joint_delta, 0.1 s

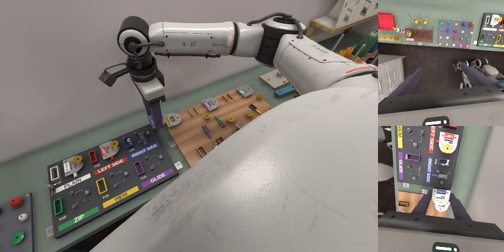R joints 74 44 -77 98 -101 94 -26, 477 -221 67, -1 -1 -100, 98 -21 0, 57. L joints -1 120 14 105 122 -94 20, 357 421 304, 0 0 -100, 0 -100 0, 128. Torso joints 357. Base. Head -42 52. Camera 126 -50 509, 46 -41 -79, -67 -74 0

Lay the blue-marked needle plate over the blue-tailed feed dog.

R504422493462488505544495 L501500500500500500500500 B500500500
